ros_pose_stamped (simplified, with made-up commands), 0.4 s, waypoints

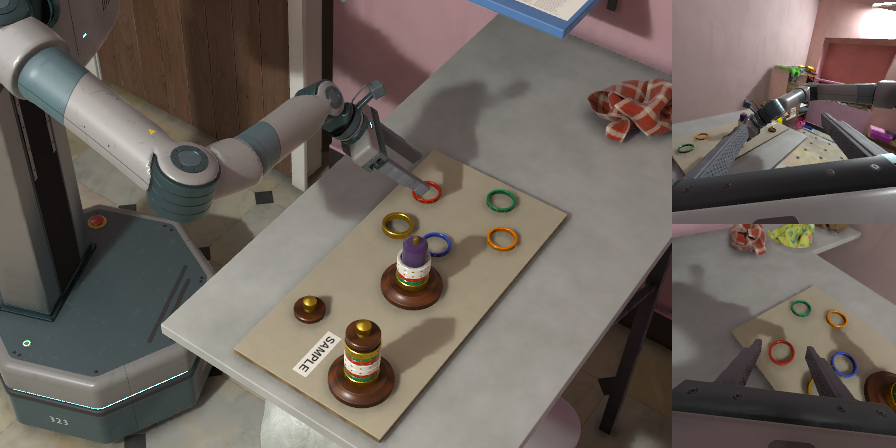R 758 -42 73, 67 26 -70, 37 -93 0, 77. L 498 148 318, 21 -98 -7, -92 -22 32, 128. Camera 988 -1554 1510, -17 67 -72, 97 26 1
right_pose: {position: {x: 0.7582, y: -0.0416, z: 0.0734}, orientation: {x: -0.905, y: -0.175, z: -0.382, w: 0.072}}
right_gripper: {position: 0.0769}
left_pose: {position: {x: 0.4982, y: 0.1483, z: 0.3183}, orientation: {x: 0.636, y: -0.360, z: 0.453, w: 0.510}}
left_gripper: {position: 0.1280}

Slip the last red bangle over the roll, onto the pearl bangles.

right_pose: {position: {x: 0.7781, y: -0.0325, z: 0.0300}, orientation: {x: -0.904, y: -0.176, z: -0.383, w: 0.076}}
left_pose: {position: {x: 0.4983, y: 0.1483, z: 0.3183}, orientation: {x: 0.636, y: -0.361, z: 0.454, w: 0.510}}
